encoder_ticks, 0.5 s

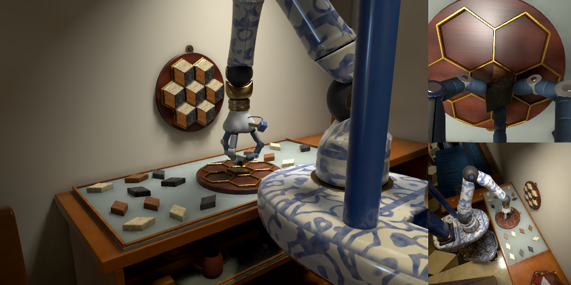R joints -38 28 -42 129 34 35 -93, 410 12 64, 0 1 -100, 45 90 1, 38, tips 0 -27 133, 23 14 132, -23 14 132. Torso joints 538. Base. Camera -343 622 374, 79 -55 -25, -58 -82 -3
1613,2362,1569,3511,2433,2447,993,38,0,-27,133,23,14,132,-23,14,132,538,0,0,2048

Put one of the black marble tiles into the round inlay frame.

1662,2373,1570,3514,2443,2432,972,23,0,-23,131,20,11,131,-20,11,131,538,0,0,2048
